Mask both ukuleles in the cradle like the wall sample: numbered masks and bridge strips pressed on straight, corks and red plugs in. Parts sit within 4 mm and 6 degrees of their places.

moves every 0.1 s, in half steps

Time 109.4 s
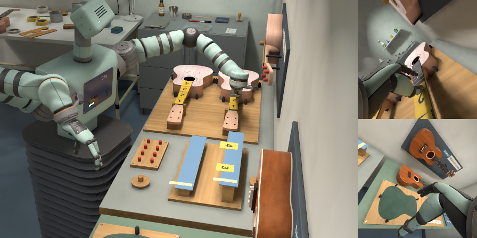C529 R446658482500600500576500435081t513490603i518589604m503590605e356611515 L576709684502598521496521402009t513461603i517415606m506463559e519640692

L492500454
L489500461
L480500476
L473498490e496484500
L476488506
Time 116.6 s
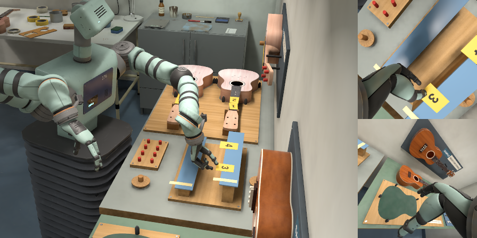C529 R446658481500600500576500435081t513490603i518589604m503590605e356611515 L538709547581557485556418489006t513474604i513446605m505463563e510659621

L526500500t500496500e493494491
L518498501t500496500i500504500e495490490
Lt500496500i500504500e496494494
Lt500496500i500504500
Lt499496500i500504500
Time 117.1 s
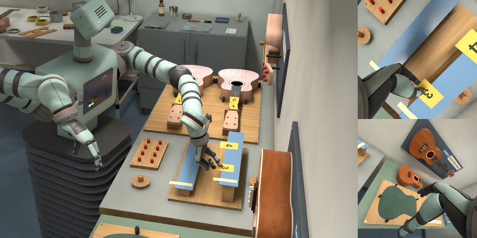C529 R446658481500600500576500435081t513490603i518589604m503590605e356611515 L543709547581557485556418489000t513467605i513452605m505463563e509657619

Lt500496500i501504500
Li501505500
L500494502t500498499i500503499
L502484502t500496498i500504498m500500498
L504472504t500495498
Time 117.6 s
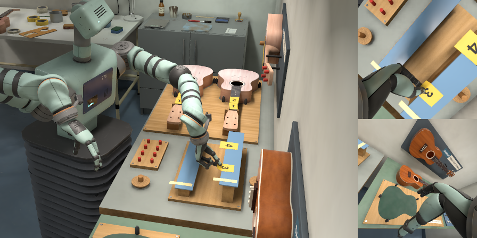C529 R446658481500600500576500435081t513490603i518589604m503590605e356611515 L543707547581557485556418489000t513467605i514457605m505463562e509657619

L505456516500506500500t500492498i500503499m500500497
L505440534500514500500t500493499
L507440564500522502500m500500498
L511448589500530504500
L517468605502532506500
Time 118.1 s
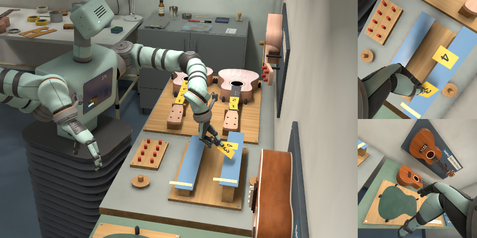C529 R446658481500600500576500435081t513490603i518589604m503590605e356611515 L545694561575558470554419478000t512466605i514457605m505463559e518648635

L523486610504532506500
L523494610506530505500
L523496610506530505500
L523498610507530507500
L523496610505530508500e497506607
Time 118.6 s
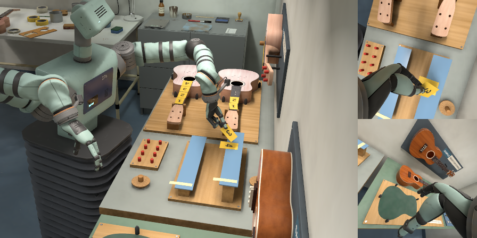C529 R446658481500600500576500435081t513490603i518589604m503590605e356611515 L551693590561564453549423459000t512466605i514457606m505463559e524645667

L523496612505530508500e489508605
L523498612506530505500
L523498610506528505500
L523498608504528506500
L523496606506530505500
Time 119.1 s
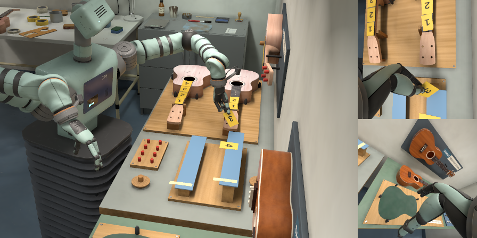C529 R446658482500600500576500435081t513490603i518589604m503590605e356611515 L557693617544568442541427445000t512465605i514456606m505463559e519644695

L523496608506530505500
L523496608508528503500
L525496606508528501500
L523498606508530501500
L523496606508530501500t501494498
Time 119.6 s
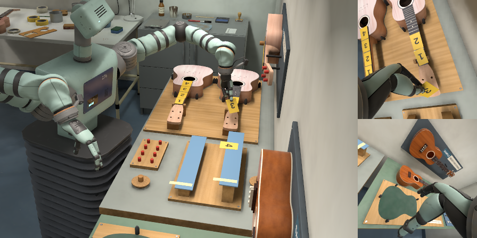C529 R446658482500600500576500435081t513490603i518589604m503590605e356611515 L563693646525573437525432431000t512465605i514456606m505463559e508640711

L523496605508530501500
L523496605508530501500
L523496605508530501500
L523496605508530501500
L521496605508530501500
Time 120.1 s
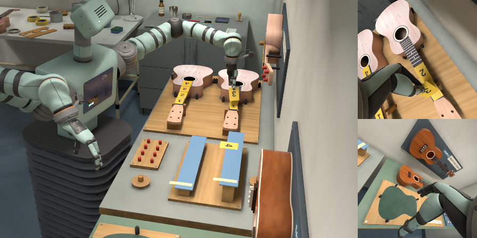C529 R446658482500600500576500435081t513490603i518589604m503590605e356611515 L570693678503578438504438422000t512465605i514456606m505463559e502638718

L520498603508530499500
L520506593508528499500
L517514581508524499500
L513514557506518500500
L507510534504510500500
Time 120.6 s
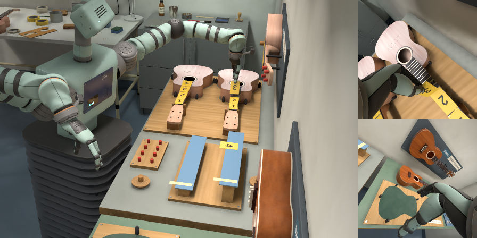C529 R446658482500600500576500435081t513490603i518589604m503590605e356611515 L574696698491581443487442420000t512465605i514456606m505463559e501639719

L501504514
L498498502502502498500
hold
L498496500500500500500
hold
